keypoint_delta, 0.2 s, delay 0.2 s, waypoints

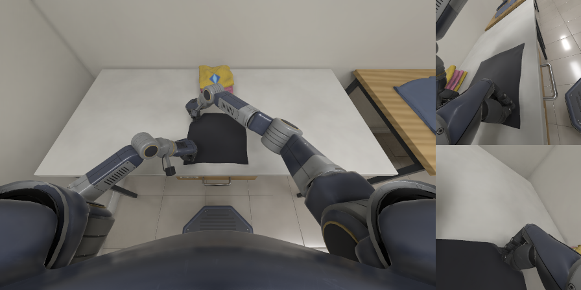R -121 599 509, 0 100 0, -85 -1 53, 0, tips 15 38 125, 20 50 125, 4 51 126, -13 47 122, -28 49 109. L -120 600 272, 0 100 0, -85 0 -53, 0, tips 13 -47 122, 22 -47 125, 3 -48 124, -12 -47 121, -27 -49 109. Base. Head 0 60. Camera 1415, 0 87 50, 100 0 0

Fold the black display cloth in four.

R500506500505500498497500503t505537481i498481490m501490495r500501500l501501500 L499502500498501495505501500t507472484i497519490m502508495r500499500l500500500 B500500500 E500499
